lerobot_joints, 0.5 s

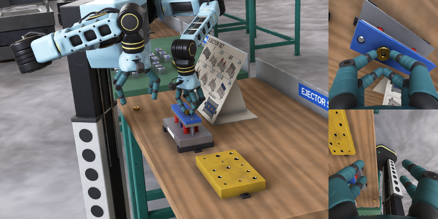R joints 99 118 -82 129 -75 108 -17, 245 -435 1117, -7 12 -99, -86 -52 0, 70, tips 19 -44 131, 19 43 131, -19 43 131, -19 -43 131. L joints 94 -3 -110 103 -92 74 -104, 304 -69 945, 4 8 -100, -87 50 1, 19, tips 19 18 131, 19 -18 131, -19 -6 127, -19 4 126. Torso joints 776. Base. Camera 702 -1615 1521, -29 90 -34, 96 28 -8
{"right_j1.pos": 99.2, "right_j2.pos": 118.1, "right_j3.pos": -81.6, "right_j4.pos": 129.2, "right_j5.pos": -74.8, "right_j6.pos": 107.8, "right_j7.pos": -17.0, "right_grip.pos": 63, "right_thumb_x.pos": 18.8, "right_thumb_y.pos": -43.5, "right_thumb_z.pos": 130.5, "right_index_x.pos": 18.6, "right_index_y.pos": 43.0, "right_index_z.pos": 131.0, "right_middle_x.pos": -18.6, "right_middle_y.pos": 42.8, "right_middle_z.pos": 131.0, "right_ring_x.pos": -18.6, "right_ring_y.pos": -42.9, "right_ring_z.pos": 130.9, "left_j1.pos": 94.3, "left_j2.pos": -2.8, "left_j3.pos": -110.5, "left_j4.pos": 103.5, "left_j5.pos": -91.6, "left_j6.pos": 73.9, "left_j7.pos": -103.8, "left_grip.pos": 17, "left_thumb_x.pos": 18.9, "left_thumb_y.pos": 17.7, "left_thumb_z.pos": 130.6, "left_index_x.pos": 18.6, "left_index_y.pos": -17.7, "left_index_z.pos": 131.0, "left_middle_x.pos": -18.6, "left_middle_y.pos": -6.0, "left_middle_z.pos": 126.6, "left_ring_x.pos": -18.6, "left_ring_y.pos": 4.1, "left_ring_z.pos": 126.3, "t1.pos": 776.2, "forward.pos": 0.0, "left.pos": 0.0, "turn_left.pos": 0.0}

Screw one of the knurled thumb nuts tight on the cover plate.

{"right_j1.pos": 99.2, "right_j2.pos": 118.1, "right_j3.pos": -81.6, "right_j4.pos": 129.1, "right_j5.pos": -74.9, "right_j6.pos": 107.8, "right_j7.pos": -17.0, "right_grip.pos": 63, "right_thumb_x.pos": 18.8, "right_thumb_y.pos": -43.7, "right_thumb_z.pos": 130.5, "right_index_x.pos": 18.6, "right_index_y.pos": 43.2, "right_index_z.pos": 131.0, "right_middle_x.pos": -18.6, "right_middle_y.pos": 42.9, "right_middle_z.pos": 131.0, "right_ring_x.pos": -18.6, "right_ring_y.pos": -43.5, "right_ring_z.pos": 130.9, "left_j1.pos": 94.6, "left_j2.pos": -3.0, "left_j3.pos": -110.6, "left_j4.pos": 103.3, "left_j5.pos": -92.3, "left_j6.pos": 73.5, "left_j7.pos": -115.6, "left_grip.pos": 4, "left_thumb_x.pos": 18.3, "left_thumb_y.pos": -7.4, "left_thumb_z.pos": 118.6, "left_index_x.pos": 19.6, "left_index_y.pos": 19.8, "left_index_z.pos": 108.5, "left_middle_x.pos": -18.6, "left_middle_y.pos": 15.8, "left_middle_z.pos": 112.0, "left_ring_x.pos": -18.6, "left_ring_y.pos": -17.5, "left_ring_z.pos": 111.6, "t1.pos": 776.2, "forward.pos": 0.0, "left.pos": -0.1, "turn_left.pos": 0.0}
